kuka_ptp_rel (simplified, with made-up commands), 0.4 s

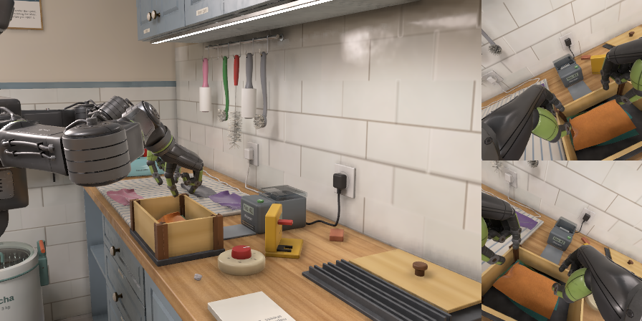R joints 91 76 -84 134 -118 68 -103, 429 -240 142, 8 25 -96, 99 -15 4, 14, tips 15 26 124, 15 68 126, 6 44 74, -10 40 66, -22 40 59. L joints 88 11 -82 108 51 -82 93, 445 -116 147, 0 -28 -96, -99 15 -4, 14, tips 15 -26 124, 15 -68 126, 6 -43 74, -10 -40 66, -21 -39 60. Torso joints 436. Base. Camera -85 -1236 406, 56 81 -17, 82 -57 -1

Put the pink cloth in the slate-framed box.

R: PTP_REL {A1 0.72, A2 -5.48, A3 0.57, A4 0.63, A5 -0.94, A6 3.89, A7 5.18}
R: GRIP(14.5)
L: PTP_REL {A1 1.21, A2 5.11, A3 -0.12, A4 3.54, A5 2.25, A6 1.43, A7 -0.56}
L: GRIP(14.6)
SET_torso({t1 -4.4})
